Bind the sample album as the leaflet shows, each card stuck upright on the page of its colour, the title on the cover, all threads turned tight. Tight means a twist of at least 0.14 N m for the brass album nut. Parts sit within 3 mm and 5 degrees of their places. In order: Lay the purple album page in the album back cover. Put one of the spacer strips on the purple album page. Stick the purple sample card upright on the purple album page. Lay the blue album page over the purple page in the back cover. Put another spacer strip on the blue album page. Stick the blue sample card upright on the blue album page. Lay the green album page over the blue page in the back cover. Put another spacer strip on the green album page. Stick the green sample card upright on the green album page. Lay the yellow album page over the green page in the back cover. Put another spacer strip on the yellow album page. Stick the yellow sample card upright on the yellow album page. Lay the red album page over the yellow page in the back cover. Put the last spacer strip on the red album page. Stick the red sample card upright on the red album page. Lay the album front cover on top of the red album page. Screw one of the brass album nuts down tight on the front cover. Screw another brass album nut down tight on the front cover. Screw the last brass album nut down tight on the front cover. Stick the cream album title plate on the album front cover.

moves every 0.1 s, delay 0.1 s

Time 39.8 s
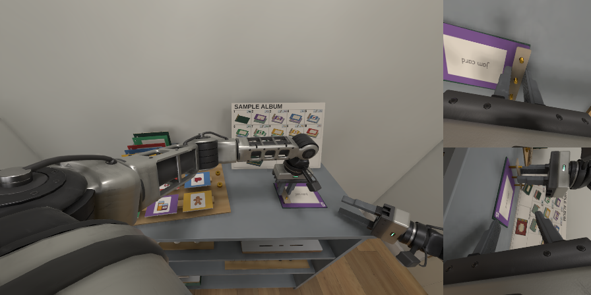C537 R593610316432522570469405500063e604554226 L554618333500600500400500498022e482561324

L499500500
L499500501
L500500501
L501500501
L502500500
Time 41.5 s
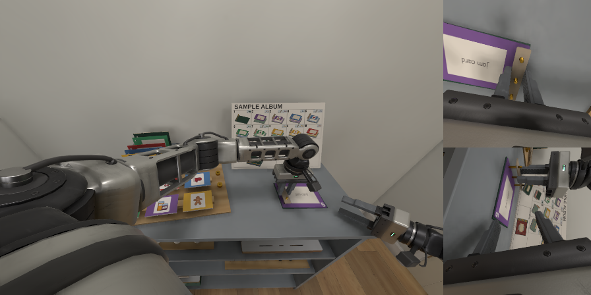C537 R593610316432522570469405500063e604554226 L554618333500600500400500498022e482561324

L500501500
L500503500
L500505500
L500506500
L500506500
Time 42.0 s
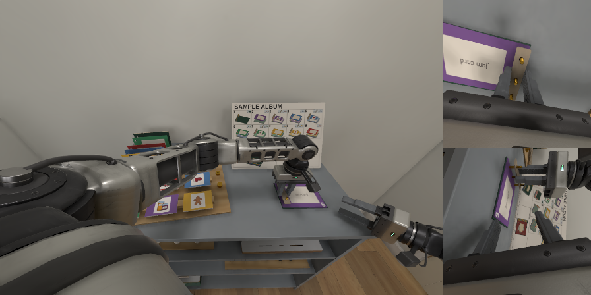C537 R593610316432522570469405500063e604554226 L554620333500600500400500498022e482562324

L500506500
L500505500
L500505500
L500505500
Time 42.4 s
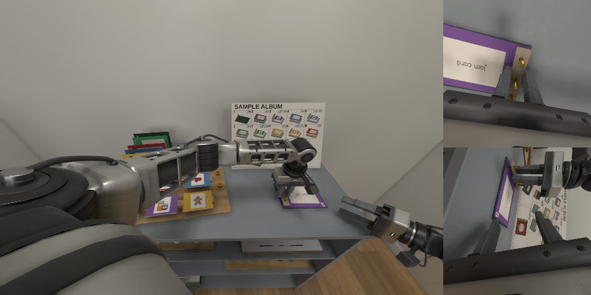C537 R593610316432522570469405500063e604554226 L554622333500600500400500498022e482563323

L500506500
L500504500
hold
hold
L500502500500500500510
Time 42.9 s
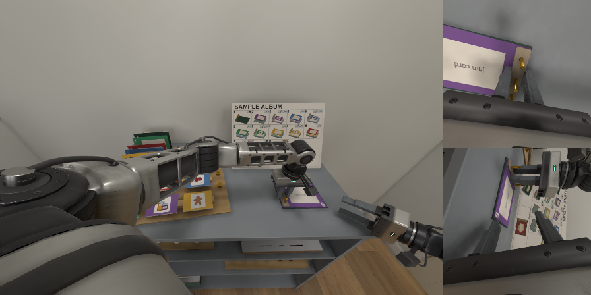C537 R593610316432522570469405500063e604554226 L554623333500600500400500498022e482564323

hold
hold
hold
L500499500
L500494499
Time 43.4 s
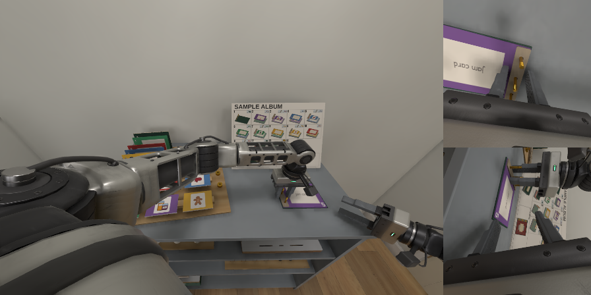C537 R593610316432522570469405500063e604554226 L554623333500600500400500498032e482564323

L500485499
L499474500500501500500
L491471500500504500540
L478475498500507500540
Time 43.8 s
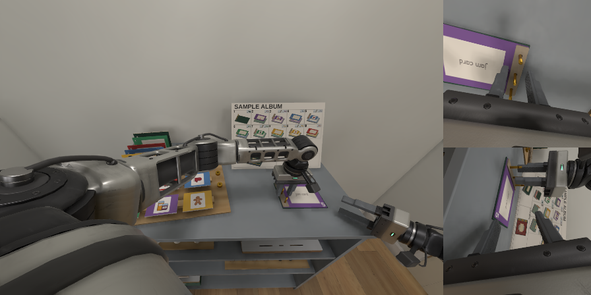C537 R593610316432522570469405500063e604554226 L552614333500600500400500501037e480561325

L464483497500512501540
L451491495500518501524e452496515
L443497494500521500500
L439499493499522500500
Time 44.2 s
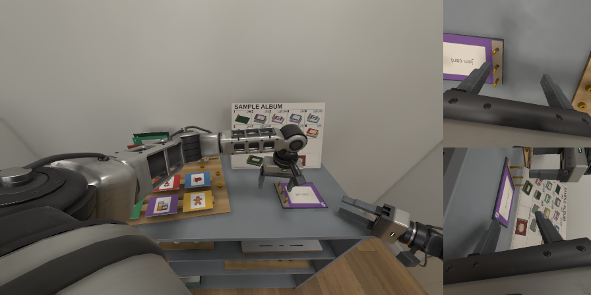C537 R593610316432522570469405500063e604554226 L533609331500600501403500524092e461559331

L439498494499522501500
L439498494499522501500
L439498494500522501500
L439499493500522501500
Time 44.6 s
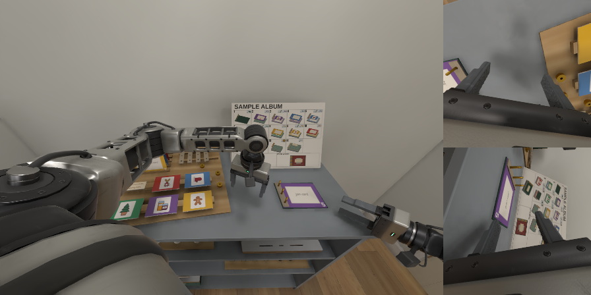C537 R593610316432522570469405500063e604554226 L507608328500600501415500553092e435556331

L440498494499522501500
L440498494499521500500
L439498494499521500500
L439498493500522501500
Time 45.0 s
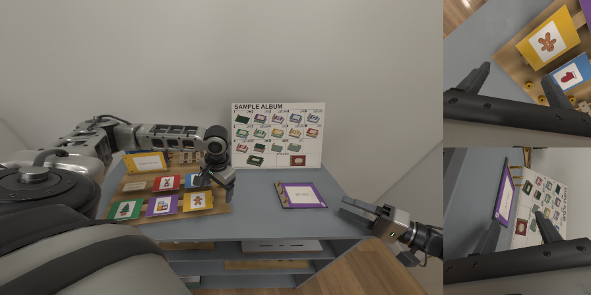C537 R593610316432522570469405500063e604554226 L482607326501600500436500577092e410545322

L440498494500522501500
L440498494500522501500
L442498494499521500500
L446498495499519500500e473459455
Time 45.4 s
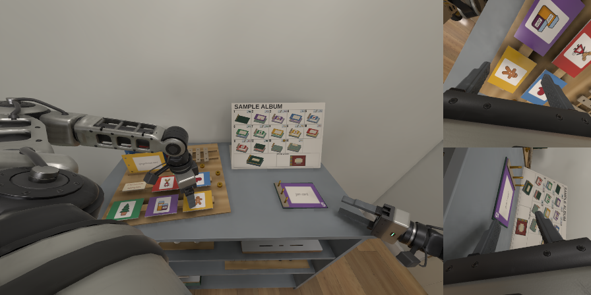C537 R593610316432522570469405500063e604554226 L457606323500600500464500593092e392526305

L453498496500516501500e481468460
L462498497500514501500
L473499497500510500500
L482499498500506500500
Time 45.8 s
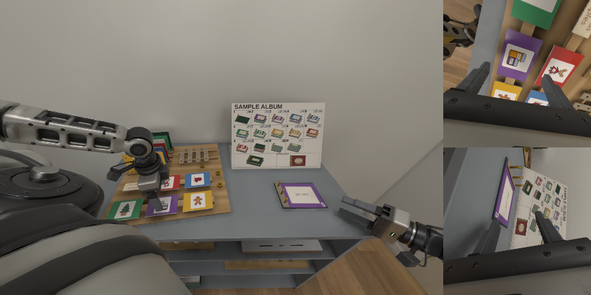C537 R593610316432522570469405500063e604554226 L440606322500600500483500599092e386515290

L490500499500504500500
L496500500
hold
hold
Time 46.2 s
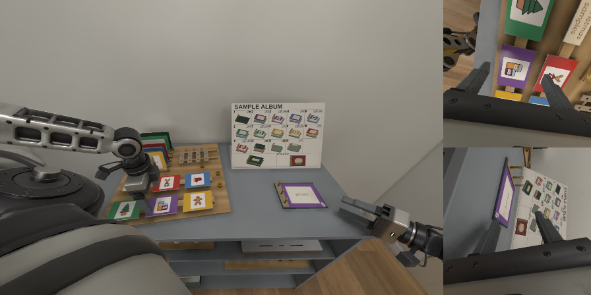C537 R593610316432522570469405500063e604554226 L438606321500600500487500599092e385513288

hold
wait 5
L500503500
L500507500
L500513499
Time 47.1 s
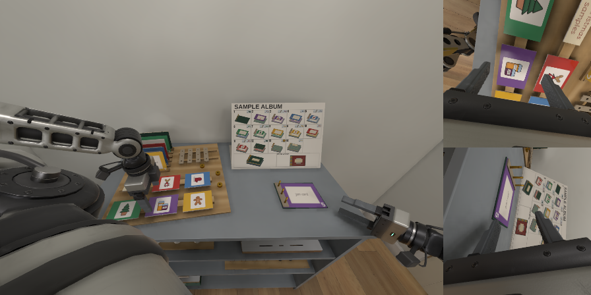C537 R593610316432522570469405500063e604554226 L438607321500600500487500599092e386514289

L500517499
L500520499
L500520500
L500518500
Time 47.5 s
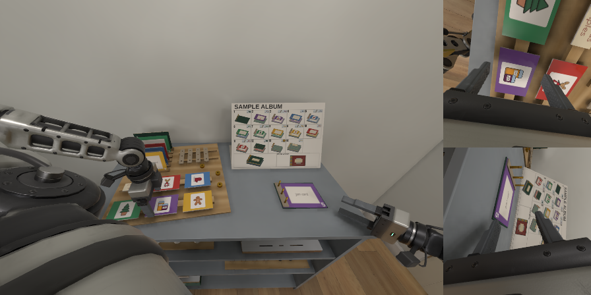C537 R593610316432522570469405500063e604554226 L438616321500600500487500599092e387517294

L501513500
L500508500500500501500
L500505500
hold
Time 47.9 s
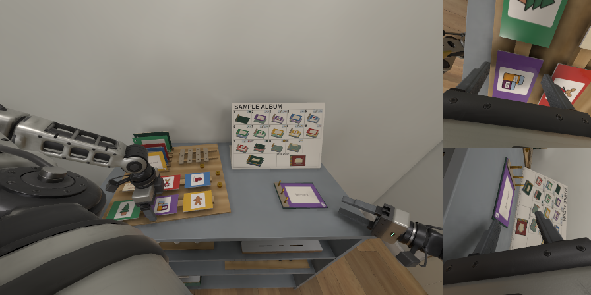C537 R593610316432522570469405500063e604554226 L438619321499600500487500599092e388519296

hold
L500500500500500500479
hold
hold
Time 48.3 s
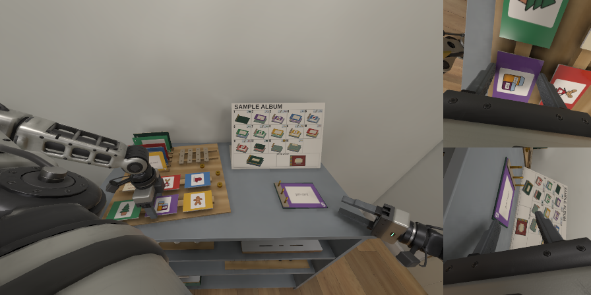C537 R593610316432522570469405500063e604554226 L438619321499600500487500599073e388519296

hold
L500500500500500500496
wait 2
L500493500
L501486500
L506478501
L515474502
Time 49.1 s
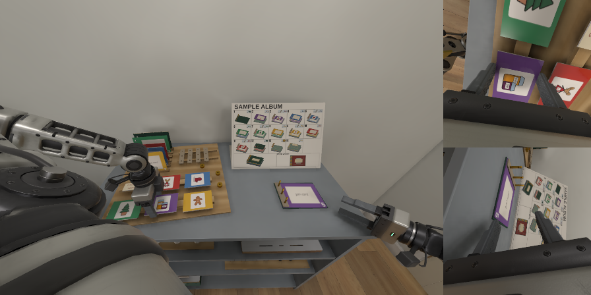C537 R593610316432522570469405500063e604554226 L439614321499600500487500599073e387517294

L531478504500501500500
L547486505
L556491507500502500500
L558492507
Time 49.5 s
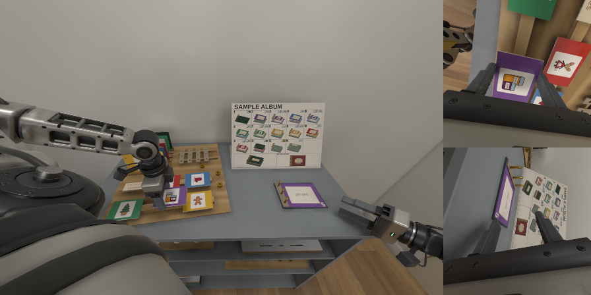C537 R593610316432522570469405500063e604554226 L456607323499600500489500599074e392527305

L558492507500502499500
L559492507
L559493507500502500500e551534538
L559495507
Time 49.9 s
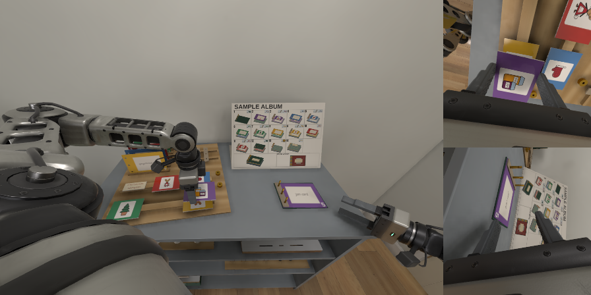C537 R593610316432522570469405500063e604554226 L481603326500600500491500600073e410544322

L559496507501502500500
L559498506
L559499506500502499500
L559499506500502499500
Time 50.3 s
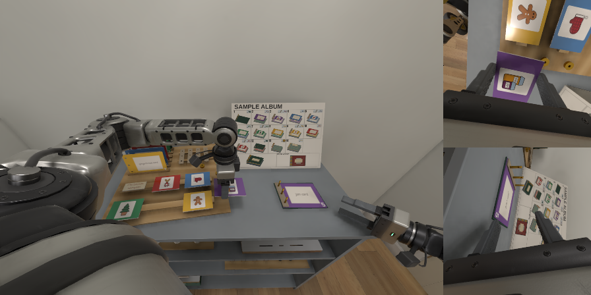C537 R593610316432522570469405500063e604554226 L506602329499600500493500600073e435553332

L560500507500502499500
L560500507501502500500
L559500506501502500500
L559500506501502499500
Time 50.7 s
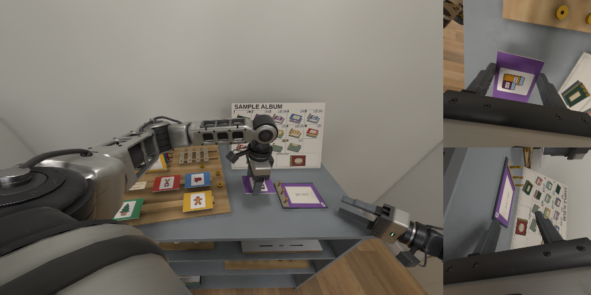C537 R593610316432522570469405500063e604554226 L531602332499600500496500600073e460555333

L559501507500502499500
L559501508500502499500
L558501507
L554503506501502499500
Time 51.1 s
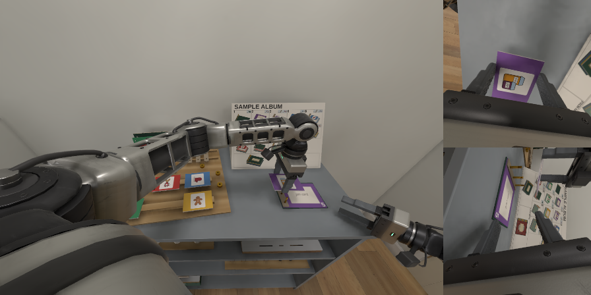C537 R593610316432522570469405500063e604554226 L553602334499600499498501600073e485552326

L537514505
L519524504
L506521503
L501509501500501499500
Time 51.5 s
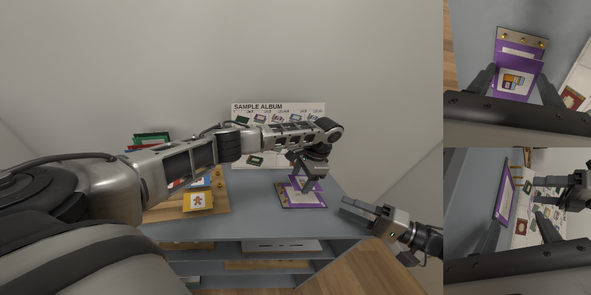C537 R593610316432522570469405500063e604554226 L567609336499600500499500600073e497552319

hold
L500500500
hold
L502504500500500499500
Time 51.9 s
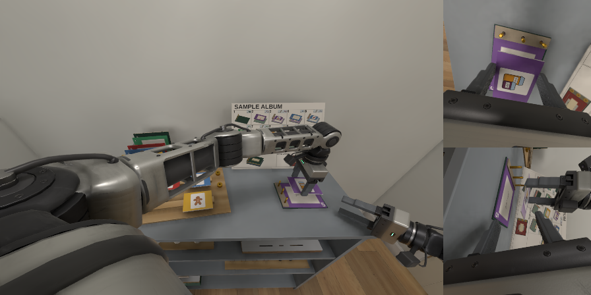C537 R593610316432522570469405500063e604554226 L567610336500600500500500600073e497553319

L503509500500500498500
L504516500499500497500
L505522500498499496500
L504523500
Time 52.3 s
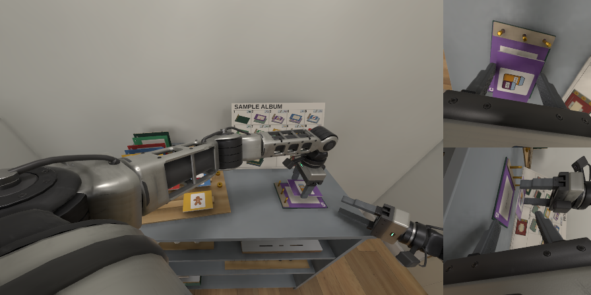C537 R593610316432522570469405500063e604554226 L569617336504600498499502600073e497556318

L502521500500500498500
L501516500
L500511500
L500507500
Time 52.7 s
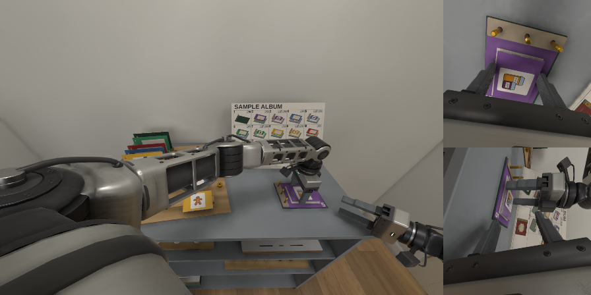C537 R593610316432522570469405500063e604554226 L569623336506600499500501600073e497559316

L500505500
L500506500
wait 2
L500504500
L500502500499500500514e500497502
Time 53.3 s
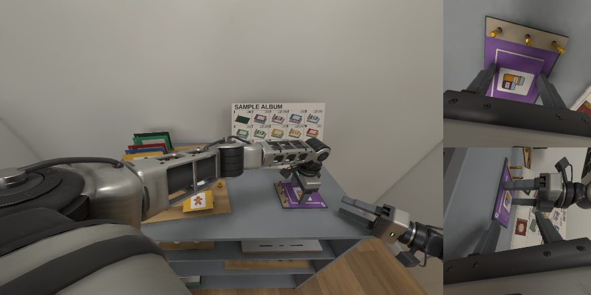C537 R593610316432522570469405500063e604554227 L569623336506600500500500600073e498559316

hold
hold
hold
L499501500
L499497500
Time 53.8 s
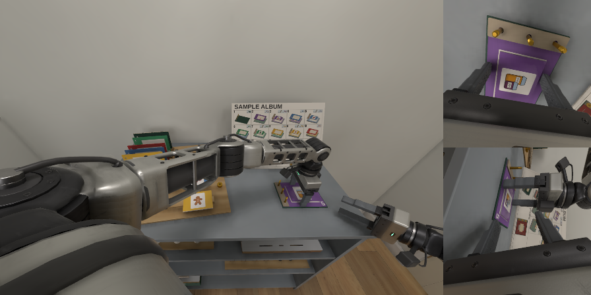C537 R593610316432522570469405500063e604554226 L569623336506600499500501600087e497558316

L500494501499500500474
L505493501
L509496500500500500460
L507499499500500500475
